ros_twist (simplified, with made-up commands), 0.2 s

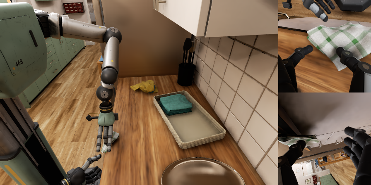R 296 -89 806, 65 71 -26, -18 -19 -97, 80, tips 0 -50 145, 23 47 147, 0 48 147, -23 48 146. L 364 -41 940, -2 -33 -94, 2 94 -33, 48, tips 0 33 145, 23 -101 130, 0 -32 147, -23 -100 131. Base. Camera 524 -529 1524, 0 84 -55, 100 -3 -4

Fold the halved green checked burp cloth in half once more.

right_twist: {linear: {x: 0.000, y: 0.000, z: 0.000}, angular: {x: 0.00, y: 0.00, z: 0.00}}
right_gripper: {position: 0.079}
right_thumb: {thumb_x: 0.000, thumb_y: 0.000, thumb_z: 0.000}
right_index: {index_x: 0.000, index_y: 0.000, index_z: 0.000}
right_middle: {middle_x: 0.000, middle_y: 0.000, middle_z: 0.000}
right_ring: {ring_x: 0.000, ring_y: 0.000, ring_z: 0.000}
left_twist: {linear: {x: 0.025, y: -0.001, z: -0.001}, angular: {x: 0.00, y: 0.00, z: 0.00}}
left_gripper: {position: 0.049}
left_thumb: {thumb_x: 0.000, thumb_y: 0.000, thumb_z: 0.000}
left_index: {index_x: 0.000, index_y: 0.000, index_z: 0.000}
left_middle: {middle_x: 0.000, middle_y: 0.000, middle_z: 0.000}
left_ring: {ring_x: 0.000, ring_y: 0.000, ring_z: 0.000}
cmd_vel: {linear: {x: 0.000, y: 0.000}, angular: {z: 0.00}}
